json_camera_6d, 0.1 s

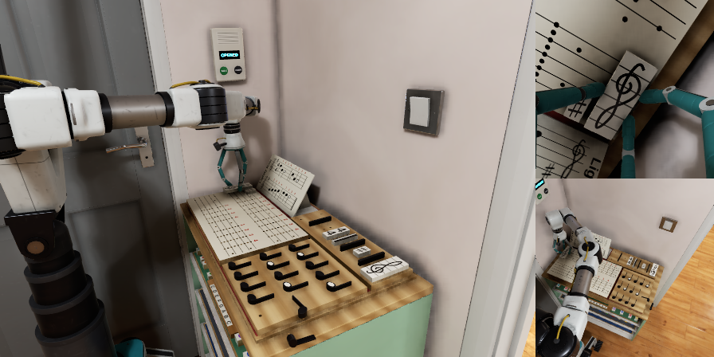R -116 27 1186, 5 94 34, -42 -29 86, 38, tips 0 -32 199, 16 15 198, -17 15 198. Base. Camera 1249, -5 -94 -34
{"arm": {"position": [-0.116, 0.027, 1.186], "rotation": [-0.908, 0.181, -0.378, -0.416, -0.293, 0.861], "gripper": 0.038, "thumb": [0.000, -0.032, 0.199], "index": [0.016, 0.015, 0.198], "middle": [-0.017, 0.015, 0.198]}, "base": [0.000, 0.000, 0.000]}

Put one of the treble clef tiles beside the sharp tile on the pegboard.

{"arm": {"position": [-0.115, 0.034, 1.189], "rotation": [-0.908, 0.181, -0.377, -0.416, -0.292, 0.861], "gripper": 0.039, "thumb": [0.000, -0.028, 0.198], "index": [0.022, 0.013, 0.198], "middle": [-0.022, 0.013, 0.199]}, "base": [0.000, 0.000, 0.000]}
